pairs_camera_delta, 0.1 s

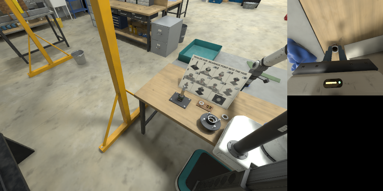R 811 -56 990, 3 67 74, -77 49 -42, 20. Base. Camera 793, -1 -66 -75

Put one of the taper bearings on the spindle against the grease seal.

position x=-8 y=-10 z=+31 rotation rx=+0.9 ry=-2.7 rz=-2.0
